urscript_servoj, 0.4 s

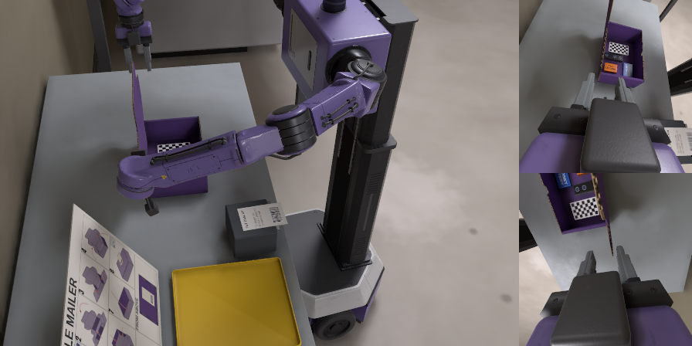R joints 119 40 62 87 -31 -91 -16, 555 -170 239, -1 21 -98, 99 -14 -4, 40. L joints 103 38 54 56 20 -95 -72, 606 204 198, -14 -81 -57, -99 14 4, 40. Torso joints 768. Base. Camera 665 1267 1147, -23 -69 -68, -95 30 2
servoj([2.0817, 0.6894, 1.0864, 1.5191, -0.5325, -1.5895, -0.2754]) # right
rq_move(146) # right
servoj([1.8018, 0.6660, 0.9362, 0.9796, 0.3526, -1.6640, -1.2528]) # left
rq_move(147) # left
set_torso([0.768])
set_base([0.000, 0.000, 0.0000])

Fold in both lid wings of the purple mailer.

servoj([1.9804, 0.6557, 1.0956, 1.4804, -0.6224, -1.5005, -0.3154]) # right
servoj([1.7475, 0.5898, 0.9400, 0.9615, 0.3381, -1.5615, -1.3032]) # left
set_torso([0.769])
set_base([0.000, 0.000, 0.0004])
